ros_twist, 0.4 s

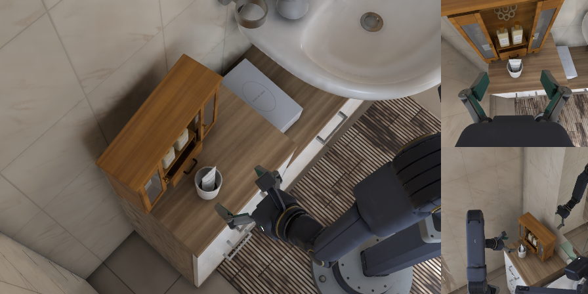R 507 -47 194, 54 -61 -58, -75 -66 0, 96. Camera 593 223 1123, -6 -36 -93, -100 5 4

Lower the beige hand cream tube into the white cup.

finished: true
